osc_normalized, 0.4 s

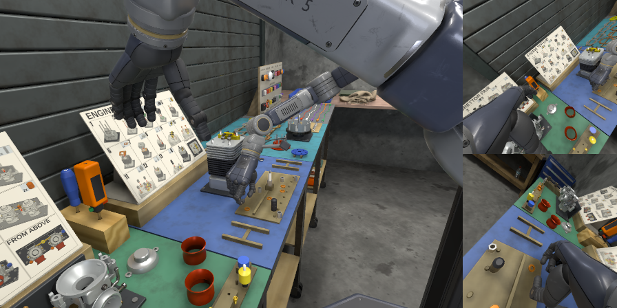R 487 93 23, 0 0 -100, 18 98 0, 14, tips 18 27 106, 17 68 107, 6 44 74, -10 40 66, -22 39 60. L 461 438 356, -6 -17 -98, -94 34 0, 96, tips 15 23 117, 21 -117 118, 4 -117 119, -13 -117 115, -28 -115 94. Base. Camera 231 735 457, 39 -84 -37, -91 -41 -4

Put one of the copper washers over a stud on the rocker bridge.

[-0.048, 0.053, -0.101, -0.001, 0.003, 0.014, 0.71, 0.000, 0.000, 0.000, 0.000, 0.000, 0.000, 0.000, 0.000, 0.000, 0.000, 0.000, 0.000, 0.000, 0.000, 0.000, 0.000, 0.000, 0.000, 0.000, 0.000, 0.000, -1.00, 0.000, 0.000, 0.000, 0.000, 0.000, 0.000, 0.000, 0.000, 0.000, 0.000, 0.000, 0.000, 0.000, 0.000, 0.000, 0.000, 0.000, 0.000]
